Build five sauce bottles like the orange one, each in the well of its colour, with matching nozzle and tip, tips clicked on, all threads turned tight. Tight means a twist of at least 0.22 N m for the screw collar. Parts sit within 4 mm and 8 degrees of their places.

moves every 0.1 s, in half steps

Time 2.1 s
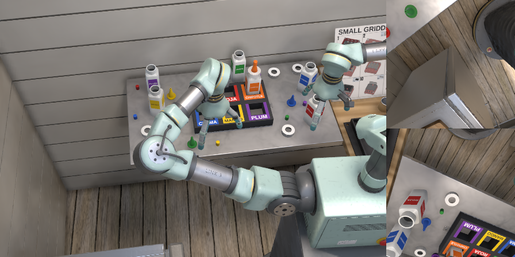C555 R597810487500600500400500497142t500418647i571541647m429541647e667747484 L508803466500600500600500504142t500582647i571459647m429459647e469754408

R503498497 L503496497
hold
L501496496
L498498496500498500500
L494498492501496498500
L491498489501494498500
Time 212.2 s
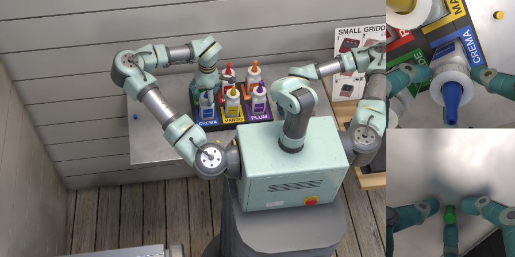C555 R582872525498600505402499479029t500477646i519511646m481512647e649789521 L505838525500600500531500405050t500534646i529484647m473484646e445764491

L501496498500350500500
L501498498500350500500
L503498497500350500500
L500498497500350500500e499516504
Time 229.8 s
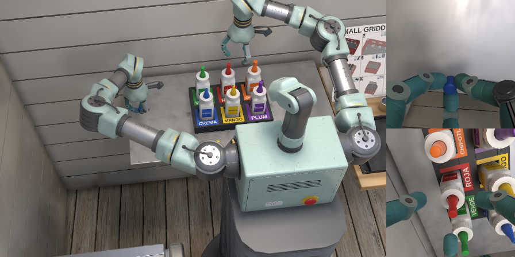C555 R537812552498600501439500421060t500462646i533519646m467519646e603765524 L442859530500600501567500425009t500513646i512493646m490494646e422781464

R643492508 L607406489m512507493e520448525
R643496508 L611408490
R640500509 L614410489
R633506508 L615412488
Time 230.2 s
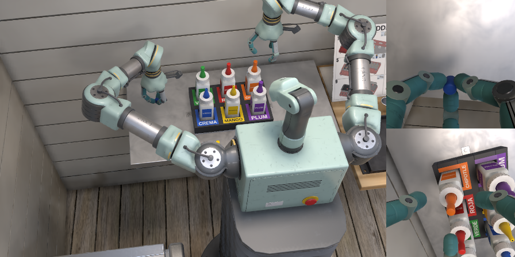C555 R561811554498600501439500421060t500462646i533519646m467519646e625765524 L461844528500600501567500425009t500513646i512493646m490494646e425772468

R614516505 L615414488
R591522504 L614414487
R557524501 L615414488
R531518500 L615416488
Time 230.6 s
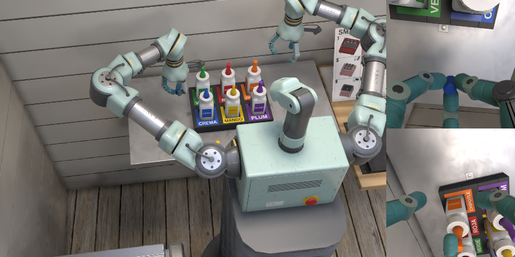C555 R578815555498600501439500421060t500462646i533519646m467519646e640767521 L480829527500600501567500425009t500513646i512493646m490494646e432763475

R511512499 L613422488
R504504498 L607432489
L593450490
L576470491
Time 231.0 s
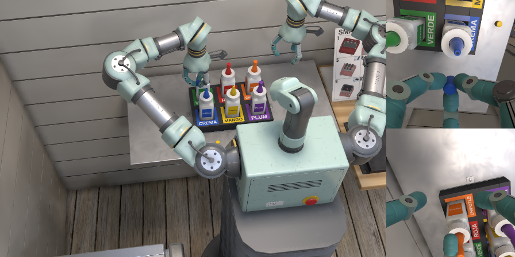C555 R579817556499600501439500421060t500462646i533519646m467519646e641768521 L498818525500600501567500425009t500513646i512493646m490494646e442755483

L548490493
L527502496
L510506498
hold
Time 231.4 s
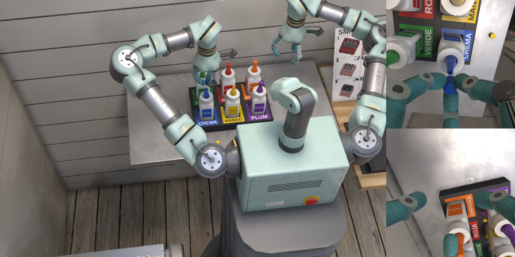C555 R579817556499600501439500421060t500462646i533519646m467519646e641768521 L505817525500600500567500425009t500513646i512493646m490494646e446754486

L501500496500500500500
hold
hold
hold
hold
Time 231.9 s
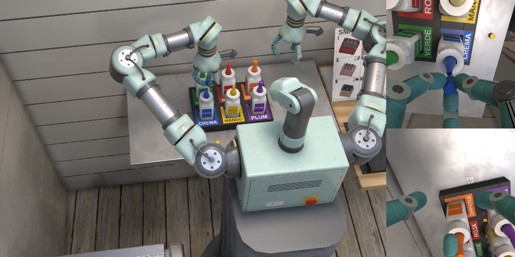C555 R579817555499600501439500421060t500462646i533519646m467519646e641768521 L505817525500600500567500425009t500513646i512493646m490494646e446754486

hold
R497498500 L498498499
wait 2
R500498497
L500498497
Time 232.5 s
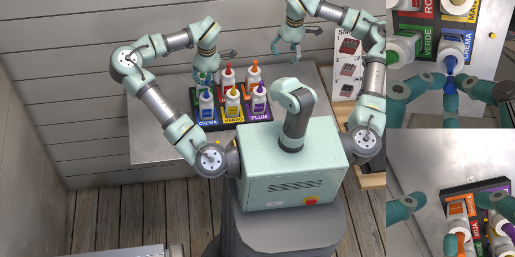C555 R579817556499600501439500421060t500462646i533519646m467519646e640768521 L504817525500600500567500425009t500513646i512493646m490494646e445755486

hold
hold
L500506497503500503500
L500516497505500504500
L500524497506500505500
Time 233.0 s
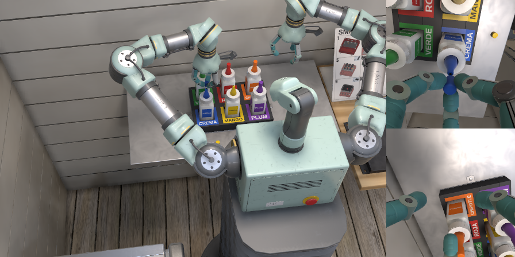C555 R578817556499600501439500421060t500462646i533519646m467519646e640768521 L504819525499600502567502425009t500513646i512493646m490494646e445755486

L501524496
L501520496503500503500
L500516497
hold
